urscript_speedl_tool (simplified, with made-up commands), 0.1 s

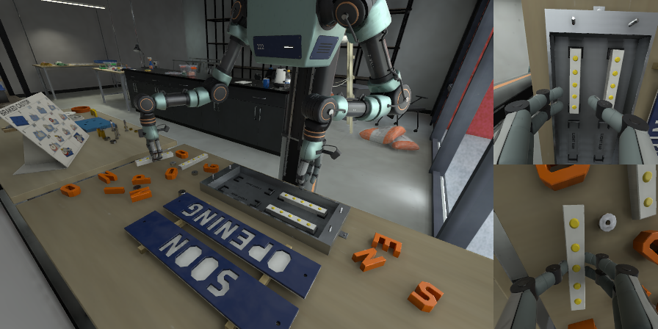R -398 440 892, 2 100 -3, 66 -3 -75, 18, tips 0 -17 144, 12 17 146, -12 17 146. L 199 374 605, 0 100 0, -61 0 -79, 36, tips 0 27 145, 12 -26 147, -12 -26 147. Base. Camera 479, 1 46 89, 100 -3 0

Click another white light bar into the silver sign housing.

right: speedl(in_tool([0.003, 0.007, -0.210, 0.00, 0.00, 0.00]), a=5)
right: rq_move(249)
right: set_thumb([0.000, 0.000, 0.000])
right: set_index([0.000, 0.000, 0.000])
right: set_middle([0.000, 0.000, 0.000])
left: speedl(in_tool([0.001, -0.003, 0.002, 0.00, 0.00, 0.00]), a=5)
left: rq_move(182)
left: set_thumb([0.000, 0.000, 0.000])
left: set_index([0.000, 0.000, 0.000])
left: set_middle([0.000, 0.000, 0.000])
set_base([0.000, 0.000, 0.00])
